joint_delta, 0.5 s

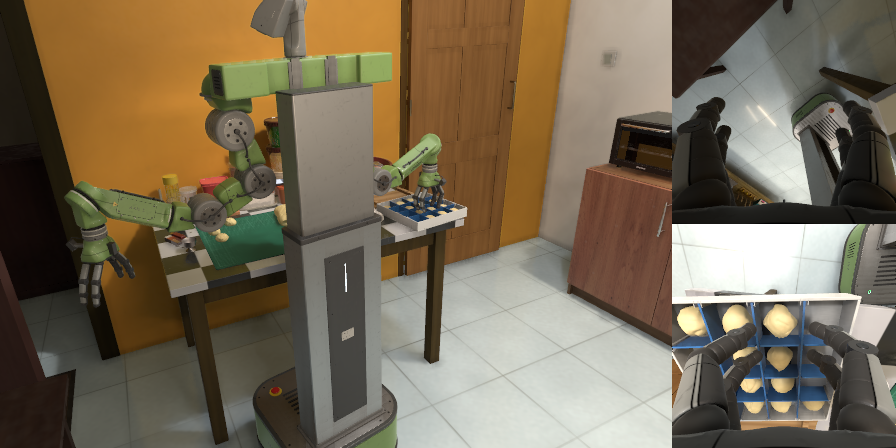R joints 85 -7 51 67 124 143 -50, 115 -619 76, 0 0 -100, 4 100 0, 58, tips 19 -38 148, 18 36 148, -18 36 148, -18 -35 148. L joints 87 -20 74 62 67 -156 114, 102 587 139, 0 0 -100, 69 -72 0, 126, tips 18 74 147, 18 -74 147, -18 -74 147, -18 74 147. Torso joints 690. Base. Camera -1162 665 754, 77 -50 -39, -56 -83 -4

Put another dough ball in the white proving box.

R313357581606405614606527t500488499i500514499m500514499r500485499 L500499501500500500500500
